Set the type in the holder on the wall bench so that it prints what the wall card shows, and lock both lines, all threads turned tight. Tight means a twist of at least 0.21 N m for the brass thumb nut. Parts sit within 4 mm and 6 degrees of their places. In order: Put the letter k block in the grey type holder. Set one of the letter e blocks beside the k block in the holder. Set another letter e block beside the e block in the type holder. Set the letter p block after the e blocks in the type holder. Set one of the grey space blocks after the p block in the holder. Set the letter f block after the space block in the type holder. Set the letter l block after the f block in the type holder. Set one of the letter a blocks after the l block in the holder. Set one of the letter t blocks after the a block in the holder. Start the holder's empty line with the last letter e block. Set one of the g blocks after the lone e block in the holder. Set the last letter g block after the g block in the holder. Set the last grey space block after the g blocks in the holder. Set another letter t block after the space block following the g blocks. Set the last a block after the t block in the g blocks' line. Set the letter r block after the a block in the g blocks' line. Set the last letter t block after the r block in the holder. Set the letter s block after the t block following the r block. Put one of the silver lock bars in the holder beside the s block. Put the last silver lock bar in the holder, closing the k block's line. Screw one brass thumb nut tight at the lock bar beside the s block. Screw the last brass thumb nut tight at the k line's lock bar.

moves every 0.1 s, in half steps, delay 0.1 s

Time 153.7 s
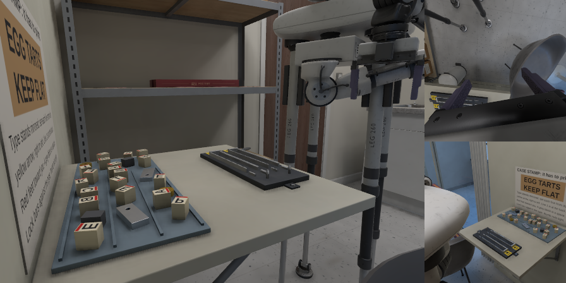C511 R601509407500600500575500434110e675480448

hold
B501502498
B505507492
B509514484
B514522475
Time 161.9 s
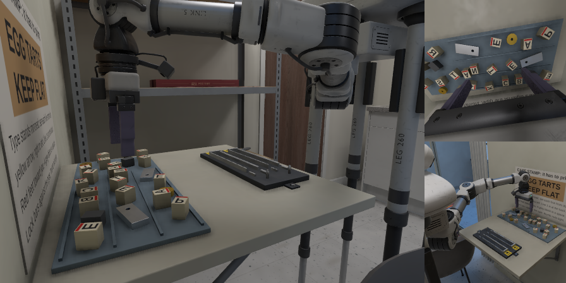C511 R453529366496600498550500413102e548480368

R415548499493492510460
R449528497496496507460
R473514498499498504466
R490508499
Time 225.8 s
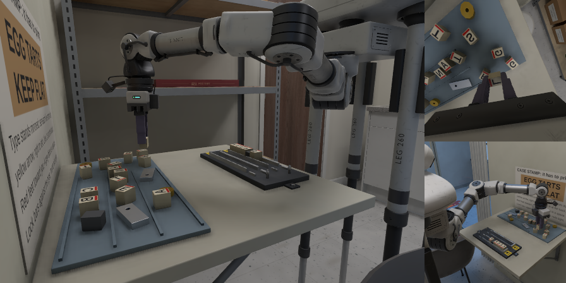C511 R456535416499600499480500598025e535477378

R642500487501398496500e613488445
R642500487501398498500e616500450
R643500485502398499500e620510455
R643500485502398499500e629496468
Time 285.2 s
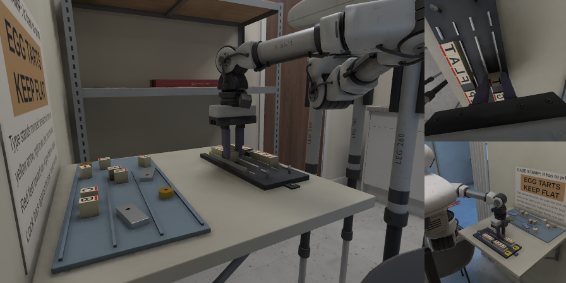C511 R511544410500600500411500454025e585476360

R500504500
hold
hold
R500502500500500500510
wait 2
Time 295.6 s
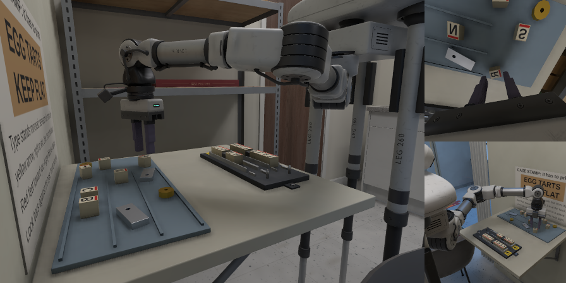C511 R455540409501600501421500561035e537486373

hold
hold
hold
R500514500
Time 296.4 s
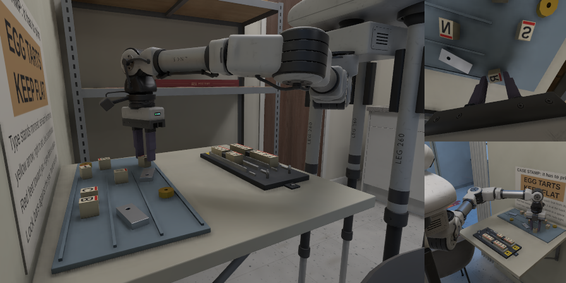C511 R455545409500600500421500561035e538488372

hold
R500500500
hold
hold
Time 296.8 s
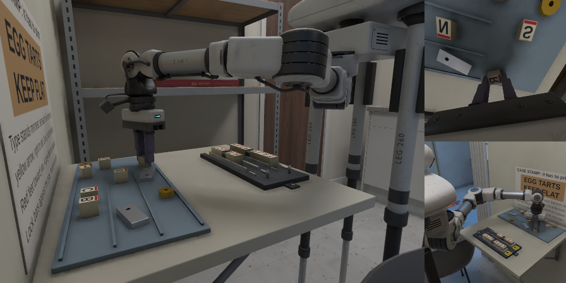C511 R455546409500600500421500561025e538488372

R500496500
R500472500
R502450501
R506448500500506500500
R516464496500516500500
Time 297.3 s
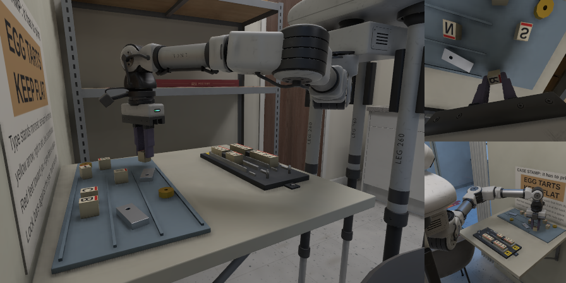C511 R455541409500600500421500561025e538486372

R537478495500536500500
R561488492500556500500
R585494488498578499500
R600498487498594499500e578522457
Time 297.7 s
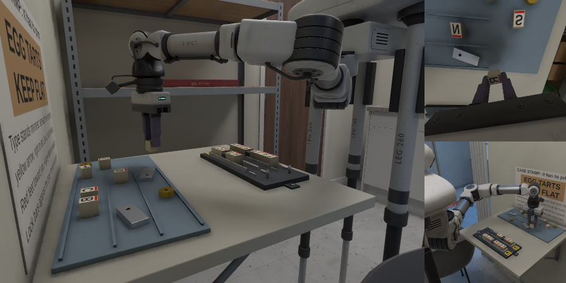C511 R462535408499600500438500578025e544484369

R607500487501602498500e586528457
R609500485501604498500
R609500485501604498500
R609500485501604498500e599508476
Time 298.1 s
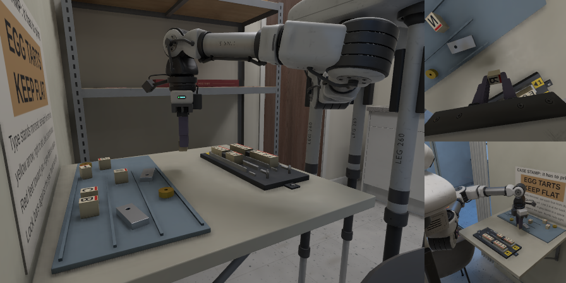C511 R484535405499600500502500600025e561488361

R609502485499604498500e606498482
R607502487499600498500e602508487
R589502490501584498500e588512493
R566502491501564498500e571492501
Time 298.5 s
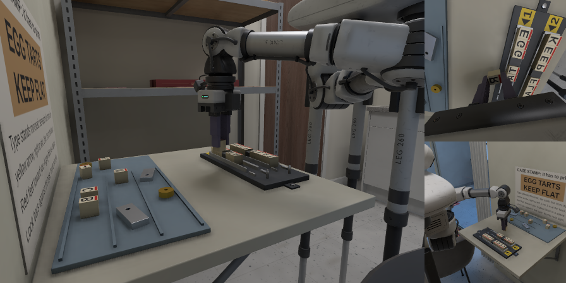C511 R506535402499600500568501573025e582490357

R540504493501540498500e545488503
R521506498501520498500e525494501
R508508500500508500500
R502508499
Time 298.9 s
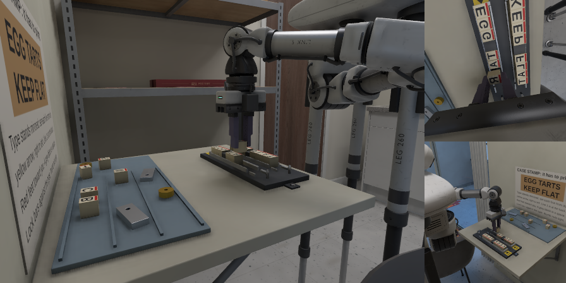C511 R515535401500600500588500547025e593489357

hold
hold
hold
R500502500
R501506498
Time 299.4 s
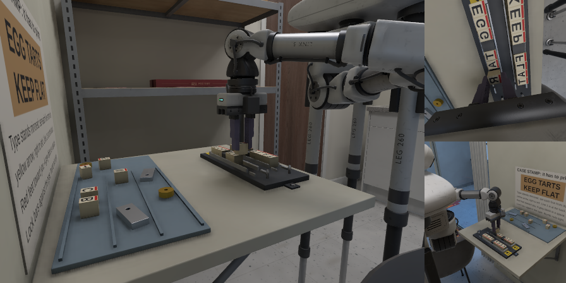C511 R516537401500600500589500546025e594489357

R501514498
R501520498
R499524502
R499526502
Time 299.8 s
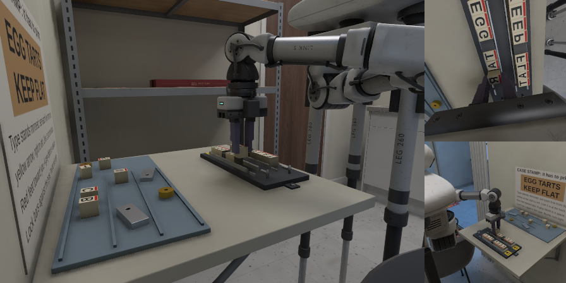C511 R516539401500600500589500547025e594491357

R499522504
R497516503
R498510501
R500506500
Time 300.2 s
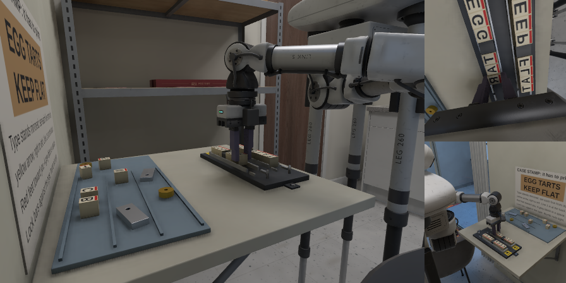C511 R516544401500600500589500546025e593493356

R500504500
hold
hold
R500500500500500500510
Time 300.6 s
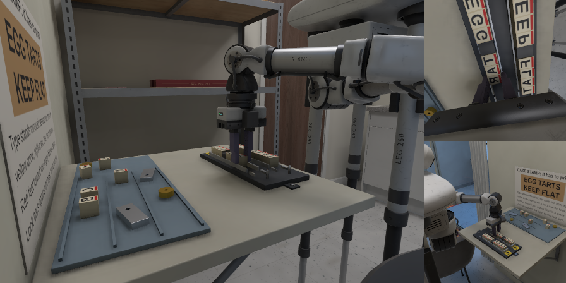C511 R516544402500600500589500546025e593493356

hold
hold
hold
R500496500
R500480500
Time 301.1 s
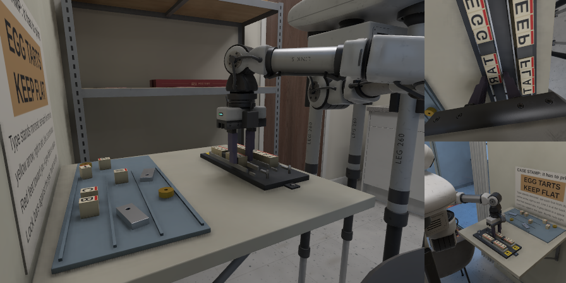C511 R516544402500600500589500546035e593493356

R498464499
R492464500500504500500
R480476498500510500500
R454486492501520498500
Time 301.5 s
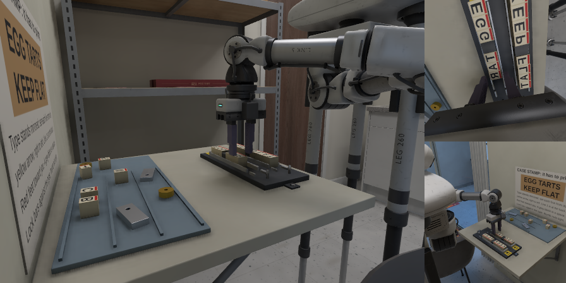C511 R515539401500600500589500546035e593490357

R426492490500534500500
R396496485500546500500
R376500483500556500500
R365500482500560500500
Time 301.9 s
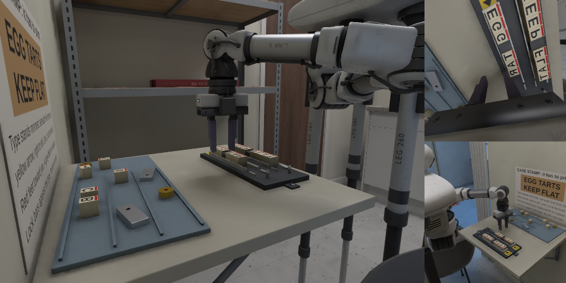C511 R501537399500600500597500525035e580490357

R365500482499560502500
R365500482499560502500
R364500481499560502500
R364500481499560502500
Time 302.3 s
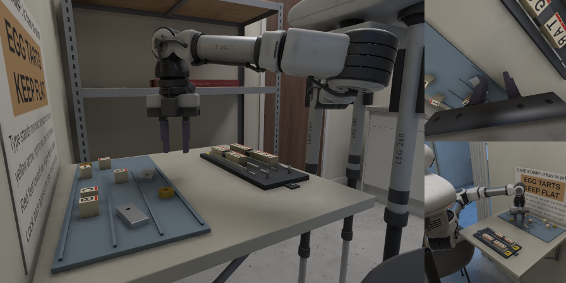C511 R474537395501600501599499483035e556491362

R364500479499560504500
R364500479497560503500
R368502481497558503500
R390508485499550502500
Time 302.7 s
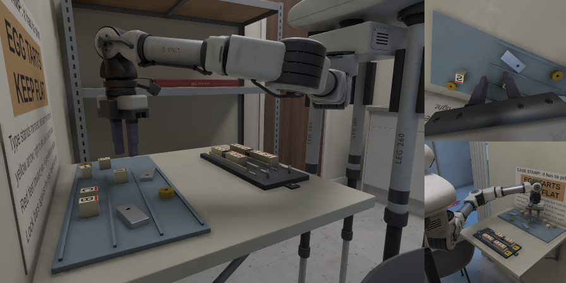C511 R446537391501600501583500444035e533492375

R418514488499538502500
R450512491498522501500
R475510494497512503500
R490508497
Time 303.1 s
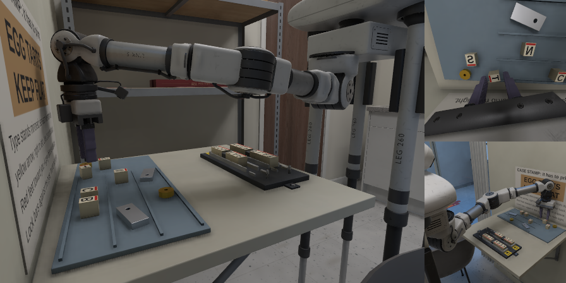C511 R428539389501600501564500423035e517492390

R497506497
R498504499
hold
R500500500
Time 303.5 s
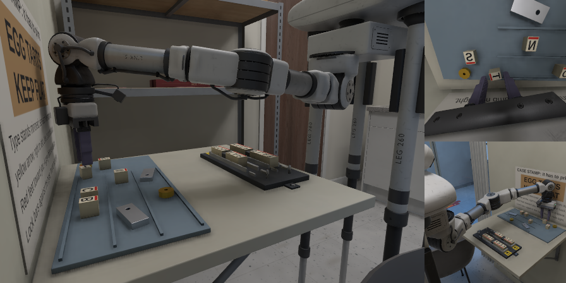C511 R427540389500600500563500422035e517493391

hold
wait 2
R500512500
R500524500
R501528498
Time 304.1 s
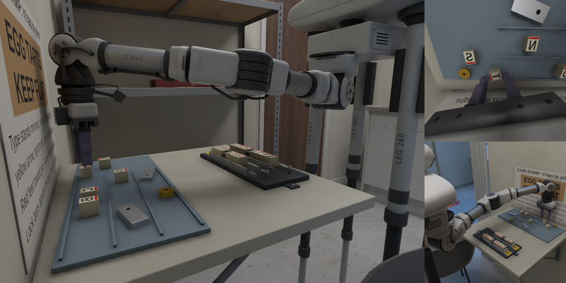C511 R427541389500600500563500422035e517493390

R500522500500500500482
hold
hold
R500500500
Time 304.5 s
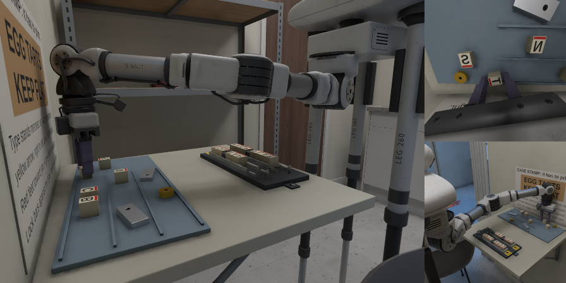C511 R427545389500600500563500422030e517495390

hold
hold
R500496500
R500474500
R502450501
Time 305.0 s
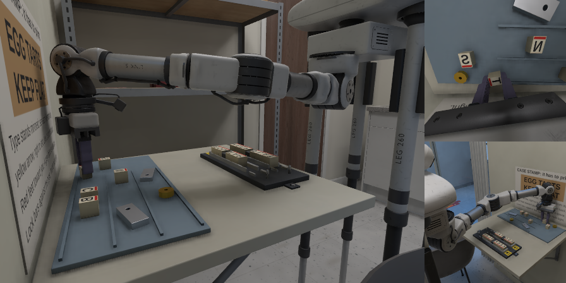C511 R427545388500600500563500422025e517495390

R506448502500494500500
R512462502501484498500
R527480502501462498500
R543488503500438500500
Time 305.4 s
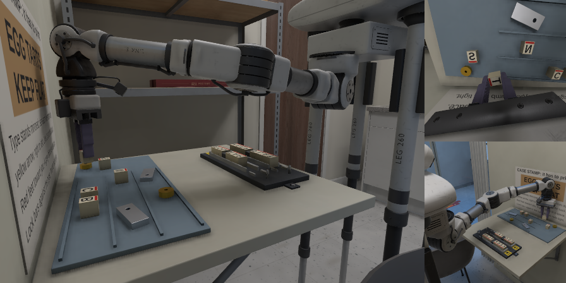C511 R429536389500600500569500427025e518491390

R562494502500414500500
R572496505502398501500
R577500507502390499500e568504441
R577500507502388499500e564506448
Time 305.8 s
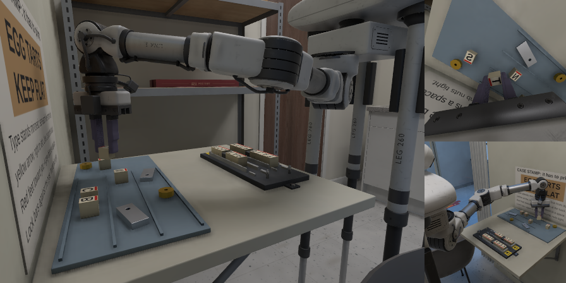C511 R441535390500600499598500481025e528490379

R578500505502388499500
R580500506502388499500
R580500506501388498500
R577500507501388498500
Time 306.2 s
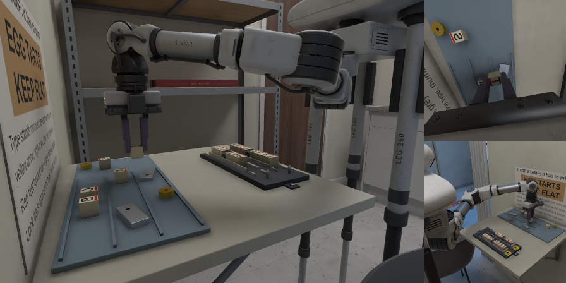C511 R458535391500600500582500557025e542490369

R577500507500388500500
R577500507502388501500
R579500508502388499500
R577500507502388499500
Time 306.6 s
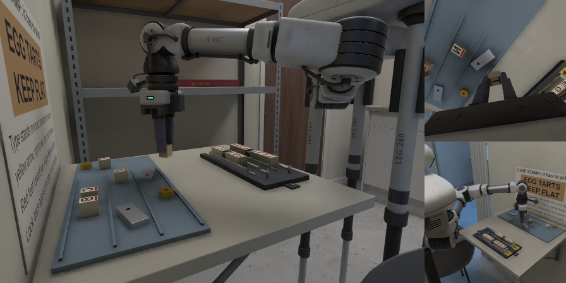C511 R473535393500600500518500598025e556487363

R578500505501388498500e567484485
R578500505500388500500e571482488
R577500507501388498500e571474493
R577500507501388498500
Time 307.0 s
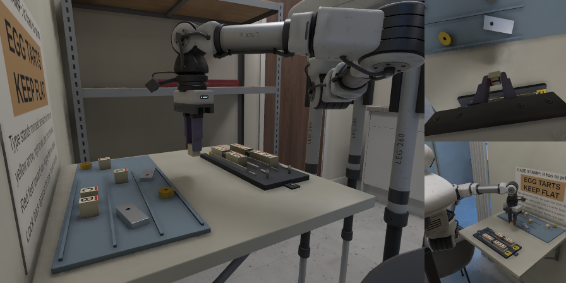C511 R489535394500600500442500582025e571483360

R577500507502388499500
R578500505500388500500
R578500505500388500500
R575500506501392498500e572494505
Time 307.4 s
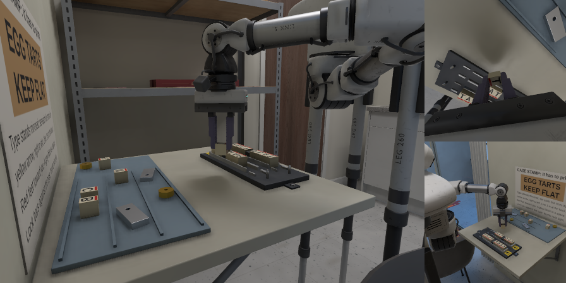C511 R505535395500600500401500516025e586476360

R563500507502410499500e560510502
R547504504501432498500e545504503
R527504502500458500500
R514506502500478500500
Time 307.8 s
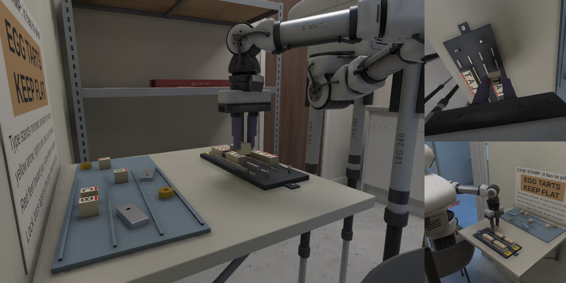C511 R517535396500600500409500459025e599474361

R506508500
R502508499
R500504500500500500500
hold
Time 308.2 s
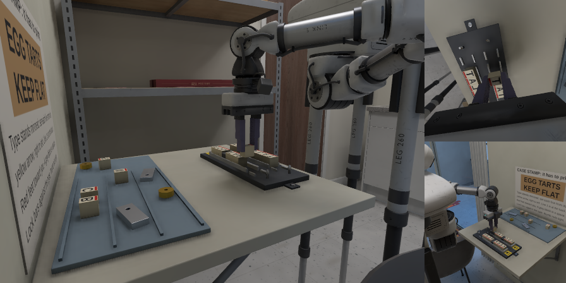C511 R518536396500600500411500454025e602474362

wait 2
R498502501
R498506501
R498514501
R499522502
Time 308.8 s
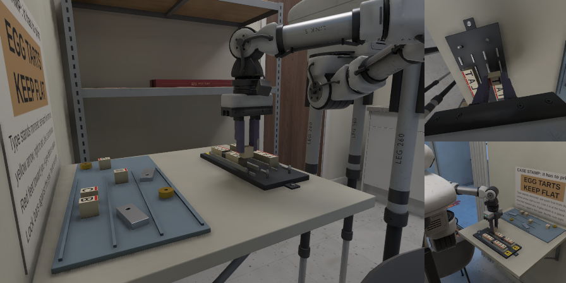C511 R518537397500600500411500454025e601474362

R499526502
R499526502
R499522502
R499516502
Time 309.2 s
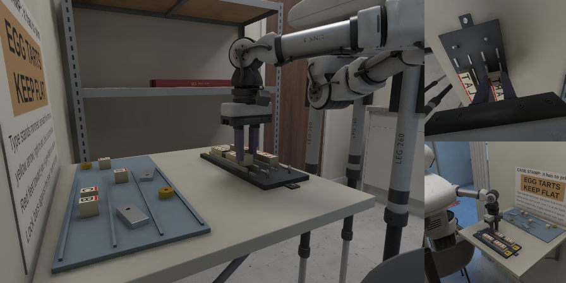C511 R518542397500600500411500454025e600476361

R499510502
R499506502
hold
hold
R498502499500500500510
